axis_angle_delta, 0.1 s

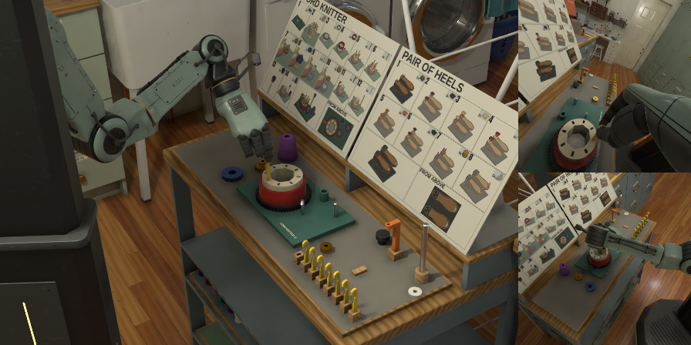R 355 -419 164, 5 -24 -97, -94 -35 4, 0, tips 20 47 148, 22 67 149, 8 54 78, -14 51 70. Base. Camera -1246 -460 1202, 83 3 -56, 0 -100 -5

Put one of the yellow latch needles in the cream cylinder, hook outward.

position: 0.0 0.0 -0.2; thumb: 0.1 0.4 -0.1; index: 0.0 -0.4 -0.1; middle: 0.0 0.0 0.0; ring: 0.0 0.0 0.0
base: 0.0 0.0 0.0
